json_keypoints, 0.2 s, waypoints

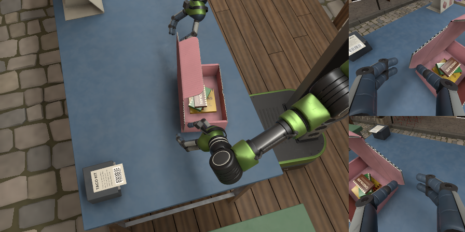R 617 -175 186, 66 42 -63, 55 -84 2, 39, tips 0 -28 145, 12 27 147, -12 28 146. L 663 236 186, 54 -56 -63, -72 -69 -1, 39, tips 0 29 146, 12 -27 146, -12 -27 147. Base. Camera 767 598 1105, -7 -42 -90, -99 17 0
{"right": {"points": [538.5, -224.8, 261.4, 601.1, -150.1, 185.6, 633.3, -199.1, 186.6], "thumb": [0.0, -28.1, 145.1], "index": [11.5, 27.5, 146.5], "middle": [-11.5, 27.7, 146.4]}, "left": {"points": [597.5, 303.2, 261.5, 641.5, 216.1, 185.7, 684.0, 256.7, 186.6], "thumb": [0.0, 28.9, 145.8], "index": [11.5, -26.8, 146.1], "middle": [-11.5, -27.2, 146.5]}, "base": [0.0, 0.0, 0.000]}

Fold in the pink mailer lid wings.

{"right": {"points": [537.3, -154.8, 255.3, 610.6, -88.4, 181.2, 636.5, -141.3, 182.9], "thumb": [0.0, -28.2, 145.0], "index": [11.5, 27.7, 147.1], "middle": [-11.5, 27.7, 146.0]}, "left": {"points": [581.6, 233.3, 255.7, 637.3, 151.6, 181.4, 674.9, 197.6, 182.9], "thumb": [0.0, 28.6, 145.8], "index": [11.5, -27.1, 146.2], "middle": [-11.5, -27.7, 146.4]}, "base": [-0.6, -0.1, 0.000]}
